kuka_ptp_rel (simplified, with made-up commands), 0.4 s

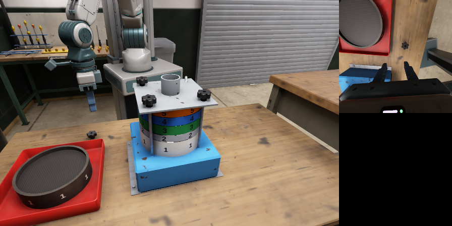R joints 31 25 -19 125 16 32 37, 328 -297 172, 0 0 -100, -99 16 0, 47. Torso joints 546. Base. Camera 943 -386 461, -72 48 -50, 55 83 1

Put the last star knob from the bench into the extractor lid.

PTP_REL {A1 17.75, A2 9.82, A3 12.89, A4 3.08, A5 -4.28, A6 -14.65, A7 -34.39}
